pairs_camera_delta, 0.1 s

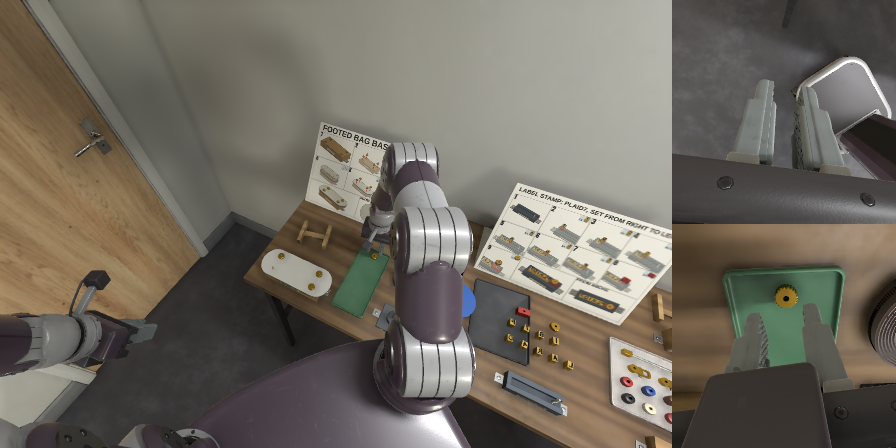R 127 79 971, -1 61 79, 94 26 -19, 29. L -377 205 584, 13 25 96, 94 27 -20, 18. Base. Head -23 53. Camera 884, 0 -60 -80

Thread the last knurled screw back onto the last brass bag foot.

R: position x=+1 y=+6 z=+10 rotation rx=+0.0 ry=+0.6 rz=+0.0 | L: position x=+0 y=+0 z=+0 | base forward=+0 left=+0 turn_left=+0.0
